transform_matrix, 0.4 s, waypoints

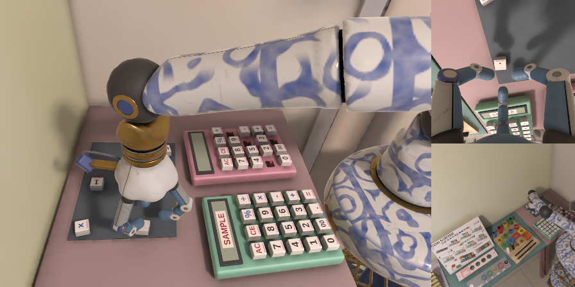R 586 59 40, -1 -1 -100, -65 -76 2, 31, tips 0 -24 133, 20 12 133, -20 12 132. Base. Camera 561 385 505, -16 -73 -67, -99 11 11
matrix: 0.756 -0.655 -0.014 0.586 -0.655 -0.756 -0.009 0.059 -0.005 0.016 -1.000 0.040; gripper: 0.031; thumb: 0.000 -0.024 0.133; index: 0.020 0.012 0.133; middle: -0.020 0.012 0.132
base: 0.000 0.000 0.000

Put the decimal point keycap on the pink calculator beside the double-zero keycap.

matrix: 0.798 -0.602 -0.006 0.589 -0.602 -0.798 0.000 0.063 -0.004 0.004 -1.000 0.024; index: 0.021 0.012 0.133; middle: -0.021 0.011 0.132
